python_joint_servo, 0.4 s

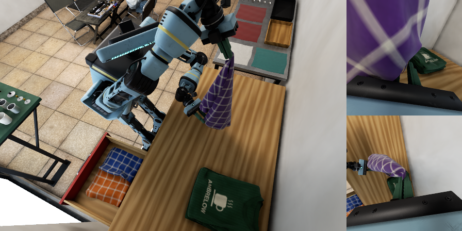R joints 155 -1 -74 46 86 -108 -45, 542 -25 1423, 53 1 -85, 85 3 53, 2. L joints 83 21 -88 117 -18 -69 82, 516 -58 985, 88 -45 -16, -45 -89 0, 18. Torso joints 437. Base. Camera 588 -547 1852, -25 44 -86, 91 41 -5
right.servo_j([2.714, -0.010, -1.288, 0.797, 1.506, -1.889, -0.778])
right.gripper.move(0.002)
left.servo_j([1.442, 0.367, -1.541, 2.046, -0.320, -1.198, 1.424])
left.gripper.move(0.018)
torso.move(0.437)
base.move(0.000, 0.000, 0.000)

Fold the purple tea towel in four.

right.servo_j([2.714, -0.009, -1.288, 0.799, 1.505, -1.888, -0.777])
right.gripper.move(0.000)
left.servo_j([1.442, 0.357, -1.538, 2.035, -0.318, -1.197, 1.422])
left.gripper.move(0.004)
